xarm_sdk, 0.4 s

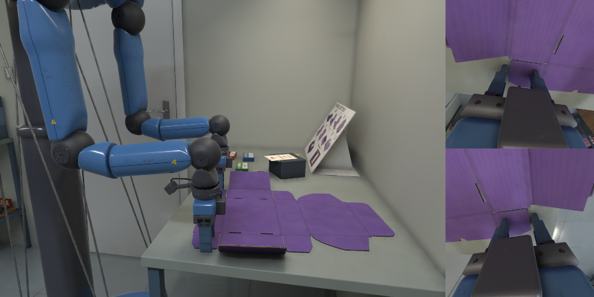R 422 -209 15, 0 8 -100, 5 -100 -8, 51. L 405 136 15, 1 -8 -100, 5 -100 8, 51. Base. Camera 544 -873 412, -12 96 -24, 99 12 0
right.set_servo_cartesian([422.3, -208.9, 14.8, -175.4, -0.2, 3.0])
right.set_gripper_position(458)
left.set_servo_cartesian([405.2, 135.7, 15.0, 175.2, -0.2, 3.1])
left.set_gripper_position(462)
base.move(0.0, 0.0, 0.0)

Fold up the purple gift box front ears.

right.set_servo_cartesian([421.8, -196.3, 34.1, -174.9, 0.2, 3.0])
right.set_gripper_position(452)
left.set_servo_cartesian([406.1, 122.8, 34.1, 174.8, -0.1, 3.1])
left.set_gripper_position(456)
base.move(0.0, 0.1, 0.0)
